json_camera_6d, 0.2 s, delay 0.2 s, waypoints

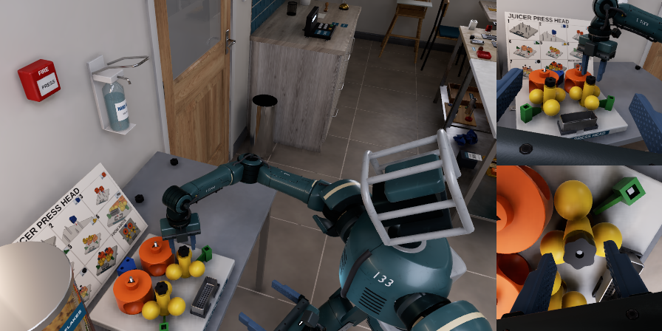R -201 251 1157, -3 77 64, 97 -14 21, 50. L 30 312 860, -76 -37 53, 64 -39 66, 110. Base. Camera 1078, 4 -78 -62
{"right": {"position": [-0.201, 0.251, 1.157], "rotation": [-0.255, -0.627, 0.736, 0.967, -0.143, 0.212], "gripper": 0.050}, "left": {"position": [0.030, 0.312, 0.860], "rotation": [0.037, -0.843, -0.537, 0.643, -0.391, 0.658], "gripper": 0.110}, "base": [0.000, 0.000, 0.000]}

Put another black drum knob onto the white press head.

{"right": {"position": [-0.200, 0.235, 1.143], "rotation": [-0.260, -0.624, 0.737, 0.965, -0.147, 0.217], "gripper": 0.060}, "left": {"position": [0.030, 0.312, 0.860], "rotation": [0.037, -0.843, -0.537, 0.643, -0.391, 0.658], "gripper": 0.110}, "base": [0.000, -0.001, 0.000]}
